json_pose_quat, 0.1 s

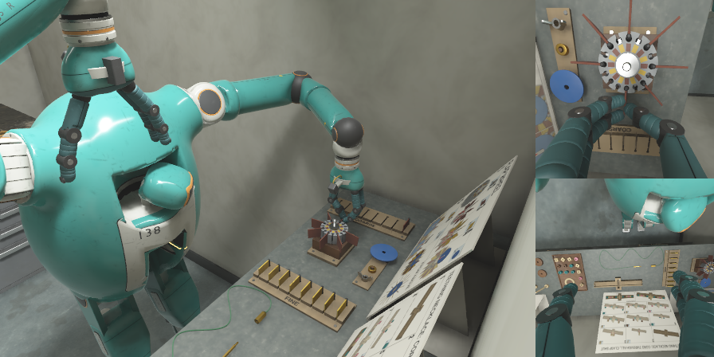R 270 -140 436, 0 1 -100, 0 100 1, 126, tips 0 -75 146, 12 74 147, -12 74 147. L 385 388 76, 6 1 -100, -100 3 -6, 0, tips 0 7 145, 12 -7 146, -12 -7 146. Base. Camera 742 -399 660, -54 69 -48, 79 61 -2
{"right": {"position": [0.270, -0.140, 0.436], "rotation": [0.001, 0.001, 1.000, 0.003], "gripper": 0.126, "thumb": [0.000, -0.075, 0.146], "index": [0.012, 0.074, 0.147], "middle": [-0.012, 0.074, 0.147]}, "left": {"position": [0.385, 0.388, 0.076], "rotation": [0.024, -0.694, 0.719, -0.017], "gripper": 0.000, "thumb": [0.000, 0.007, 0.145], "index": [0.012, -0.007, 0.146], "middle": [-0.012, -0.007, 0.146]}, "base": [0.000, 0.000, 0.000]}

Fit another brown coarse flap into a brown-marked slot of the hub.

{"left": {"thumb": [0.000, 0.009, 0.145], "index": [0.012, -0.009, 0.146], "middle": [-0.012, -0.009, 0.146]}}
